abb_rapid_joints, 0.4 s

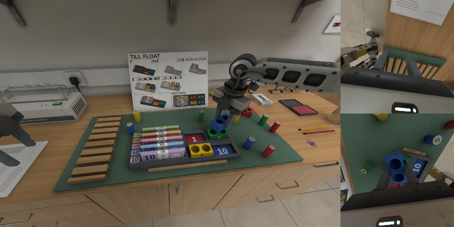R joints 98 56 -100 103 -86 86 -69, 446 -263 102, 1 0 -100, -90 -43 0, 39. L joints 128 79 -122 117 98 -92 -55, 358 360 146, 0 0 -100, 100 -1 0, 48. Torso joints 433. Base. Camera 124 -11 436, 76 -10 -65, -13 -99 0
T_ROB_R: MoveAbsJ [98.1,55.7,-99.8,102.7,-86.5,85.9,-69.1], vmax, fine, tool0;
T_ROB_R: g_MoveTo 39.3;
T_ROB_L: MoveAbsJ [128.1,79.5,-122.2,116.8,98.3,-91.7,-54.9], vmax, fine, tool0;
T_ROB_L: g_MoveTo 48.3;
Set_torso [433.2];
Set_base [0.0,0.0,0.0];

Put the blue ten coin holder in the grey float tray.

T_ROB_R: MoveAbsJ [98.4,61.6,-99.6,117.0,-87.6,86.3,-43.0], vmax, fine, tool0;
T_ROB_R: g_MoveTo 29.1;
Set_base [-0.1,0.0,0.0];
